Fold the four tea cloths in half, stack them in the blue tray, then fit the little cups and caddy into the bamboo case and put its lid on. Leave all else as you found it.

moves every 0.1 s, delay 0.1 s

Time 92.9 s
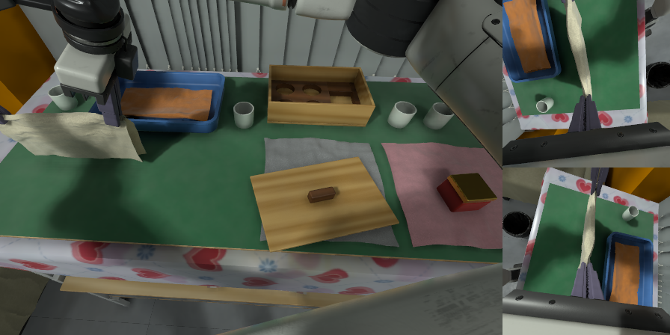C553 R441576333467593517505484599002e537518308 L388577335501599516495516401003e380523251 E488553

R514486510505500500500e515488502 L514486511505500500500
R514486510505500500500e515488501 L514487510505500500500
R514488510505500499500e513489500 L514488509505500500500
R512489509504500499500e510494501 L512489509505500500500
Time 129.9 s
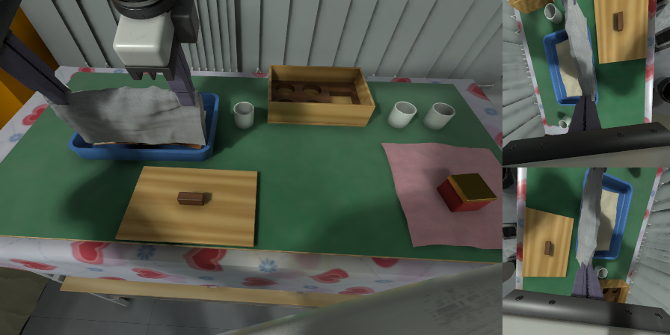C553 R477566333501595531503469595002e552500306 L424566334500595531498531405003e382521254 E488553

R496501522505500500500e495503500 L497501522504500500500
R495502525505499500500e494503500 L495502525505500500500
R495502527505500500500 L495502527506500500500
R495501528506500500500 L495501527506500500500
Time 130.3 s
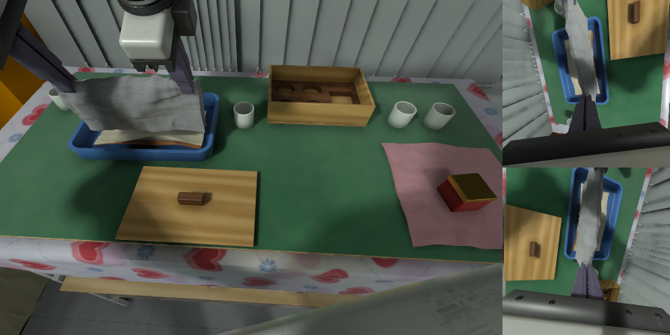C553 R475566343501593537502463593002e549500306 L422566344501593537498537407003e384522257 E488553

R495501527506500500500 L496501528506500500500
R496501527506500500500 L495501528506500500500e506500507
R495502528506500500500 L495501528506500499500
R495502527506499500500 L496500527506500499500
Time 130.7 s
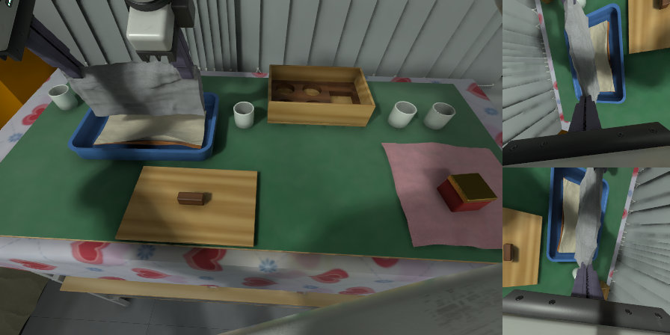C553 R473567355501590544502456590002e545503306 L420567356501590544498544410003e387522261 E488553

R495501527506500500500 L496502527506500500500
R495501528506500500500e489504498 L495501528507500500500
R495502527506500500500 L495502527506500500500
R495506524506500500500 L495507525506499500500
